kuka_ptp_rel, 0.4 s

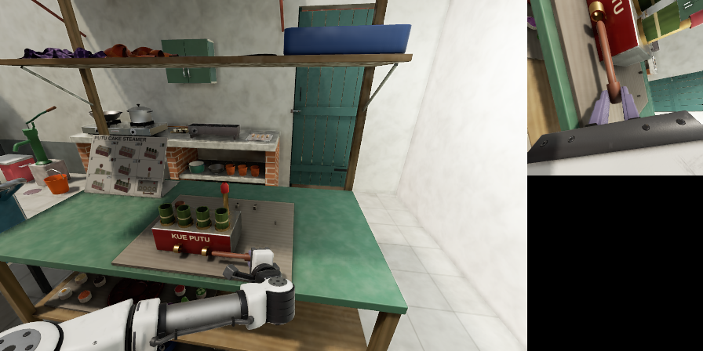R joints -88 94 100 139 -18 -85 3, 698 229 56, 73 55 -41, 43 9 90, 21. Torso joints 533. Base. Head 20 24. Camera 257 32 539, 86 31 -41, 34 -94 0

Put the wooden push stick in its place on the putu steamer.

PTP_REL {A1 -0.47, A2 -0.51, A3 0.86, A4 -1.05, A5 1.52, A6 1.33, A7 -0.13}
GRIP(10.9)
